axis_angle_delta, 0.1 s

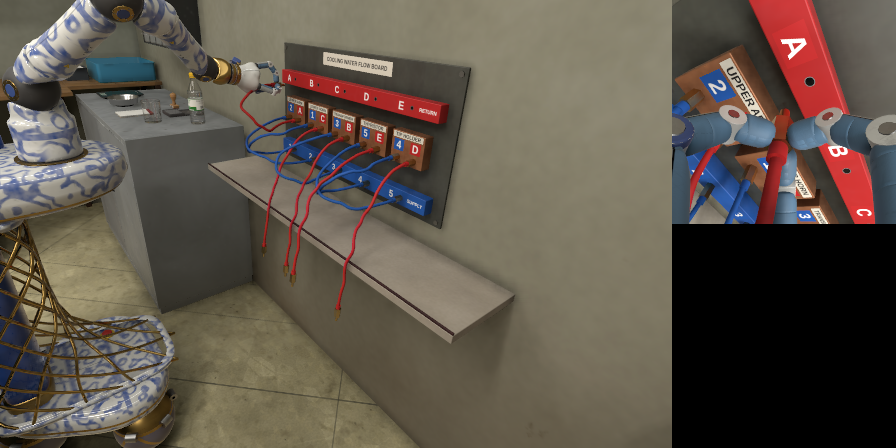R 709 -38 1113, 97 4 -23, 16 -82 56, 11, tips 0 -15 131, 10 6 131, -12 6 131. Base. Camera 14 -1224 1314, 56 69 -46, 79 -61 4

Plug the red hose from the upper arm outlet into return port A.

position: 1.6 -0.3 0.6; rotation: 0.72 -0.49 -0.49 5.1; gripper: 0.0; thumb: 0.0 1.2 -0.8; index: -1.2 -1.0 -1.0; middle: 1.7 -1.1 -1.5
